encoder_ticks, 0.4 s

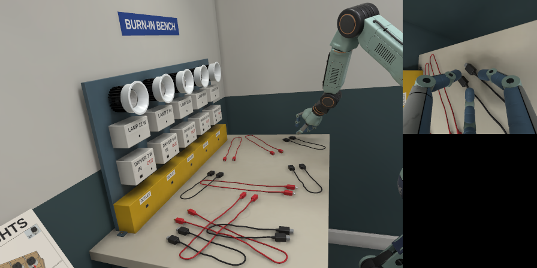R joints 63 35 116 -28 -26 -154, 273 -541 862, 42 -58 -69, -41 56 -72, 34, tips 0 -26 146, 22 12 147, -22 12 147. Torso joints 229. Base. Camera 548 932 1298, 15 -95 -27, -98 -12 -13
2760,2449,3372,1729,1755,299,34,0,-26,146,22,12,147,-22,12,147,229,0,0,2048

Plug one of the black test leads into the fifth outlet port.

2748,2492,3288,1705,1794,336,34,0,-26,146,22,12,147,-22,13,147,229,0,0,2048
